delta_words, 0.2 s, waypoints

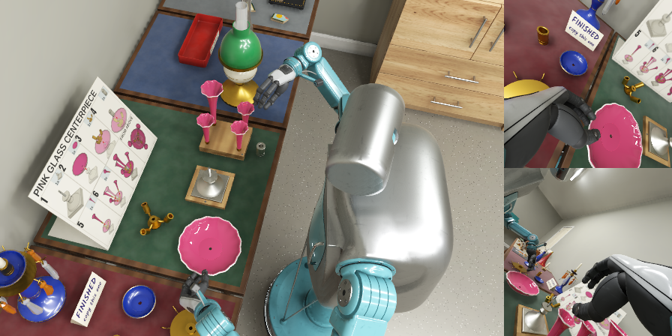R 72 1082 903, -53 64 -55, -45 -77 -46, 40, tips 15 19 124, 24 74 125, 6 74 125. L -97 1227 417, 17 39 90, 71 -68 16, 17, tips 15 -31 124, 24 -63 125, 7 -63 125. Base. Camera 1308, 3 85 53, 100 -4 0

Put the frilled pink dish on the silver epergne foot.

R right 0 open 1t500500500i500500500m500500500 L left 13 down 3 tipnear 6 cw 1 tipright 7 open 3t500502500i501499501m500499500
